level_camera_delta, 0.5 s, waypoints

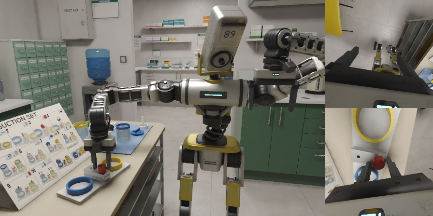R -245 450 833, 0 100 0, 100 0 -5, 44. L 345 188 723, 0 100 0, -98 0 22, 110. Base. Camera 520, 0 25 97, 100 1 0

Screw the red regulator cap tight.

R500500500500496500477 L500500500 B500500500
